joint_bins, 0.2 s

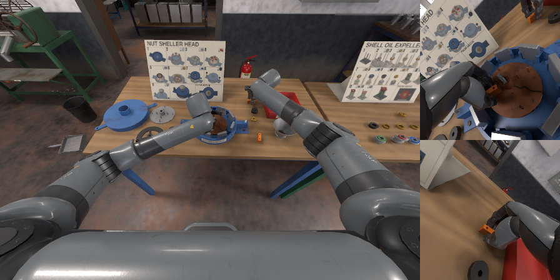R joints 57 33 -51 53 44 -51 34, 787 -240 19, 0 0 -100, 100 -3 1, 11, tips 16 34 123, 25 61 125, 6 61 124, -14 43 57. L joints 43 30 -55 101 17 -82 67, 604 25 41, 2 0 -100, -100 -1 -2, 19, tips 17 -29 124, 25 -65 124, 6 -64 125, -13 -40 67. Torso joints 626. Base. Head 0 54. Camera 123 0 551, 58 0 -81, 0 -100 0

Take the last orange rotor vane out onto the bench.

129 136 133 143 129 116 130 51 128 123 128 129 132 128 128 132 128 128 127 130 128 128 128 128 128 128 128 23 128 127 126 128 127 127 128 126 127 128 128 127 128 128 128 128 128 128
